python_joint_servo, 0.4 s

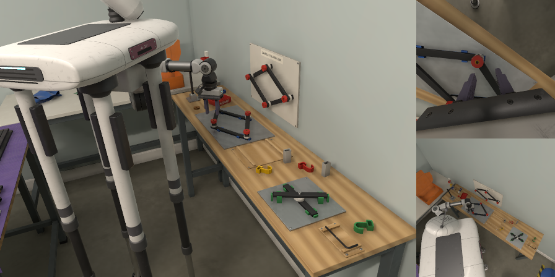R joints -42 94 86 133 84 90 90, 556 -150 80, 0 -1 -100, 2 100 -1, 43. Torso joints 570. Base. Camera -803 -767 723, 80 38 -47, 39 -92 -9
arm.servo_j([-0.731, 1.636, 1.496, 2.323, 1.467, 1.570, 1.567])
arm.gripper.move(0.043)
torso.move(0.570)
base.move(0.000, 0.000, 0.000)

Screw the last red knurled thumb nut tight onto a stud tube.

arm.servo_j([-0.813, 1.649, 1.506, 2.106, 1.469, 1.574, 1.151])
torso.move(0.572)
